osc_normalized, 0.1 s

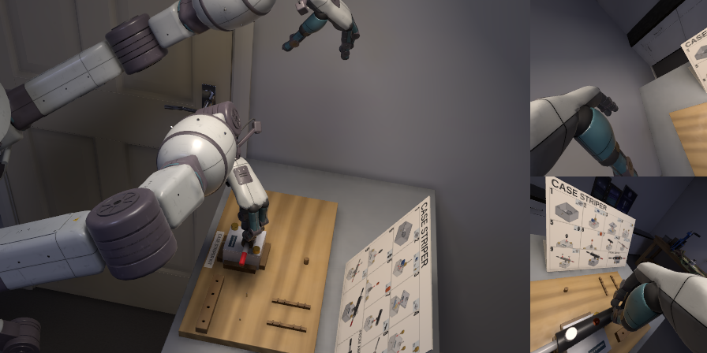R 751 -66 165, 1 -3 -100, 33 -94 3, 5, tips 21 45 153, 34 70 155, 9 71 154. L 939 195 477, -16 34 -93, -99 -4 16, 119, tips 21 14 152, 30 -130 154, 6 -130 154. Base. Camera 548 -1090 1157, 17 76 -63, 98 -17 6

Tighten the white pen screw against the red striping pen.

[-0.007, 0.000, 0.000, 0.014, 0.000, 0.056, 0.95, -0.006, -0.038, 0.006, 0.013, 0.019, 0.006, 0.000, 0.000, 0.000, 0.000, 0.000, 0.000, 0.000, 0.000, 0.000, -1.00, 0.000, 0.000, 0.000, 0.000, 0.000, 0.000, 0.000, 0.000, 0.000, 0.000, 0.000, 0.000]
